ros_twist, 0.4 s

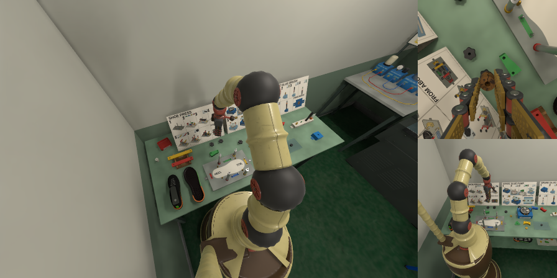R 614 7 213, 0 -3 -100, -94 34 -1, 22. Base. Camera 49 179 1013, 54 -10 -83, -18 -98 0

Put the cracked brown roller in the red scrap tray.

twist: {linear: {x: 0.009, y: 0.238, z: -0.002}, angular: {x: 0.01, y: 0.00, z: -0.44}}
gripper: {position: 0.016}
cmd_vel: {linear: {x: 0.000, y: 0.000}, angular: {z: 0.000}}
